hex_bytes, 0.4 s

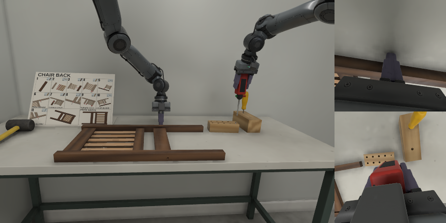R 368 107 974, -3 95 32, 100 0 10, 46. L -22 331 989, 3 97 -25, 99 0 10, 0. Base. Camera 349, 1 25 97, 100 -4 0

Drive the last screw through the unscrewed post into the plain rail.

7CE7E38828008008009DB800800800800800800FFF800800800
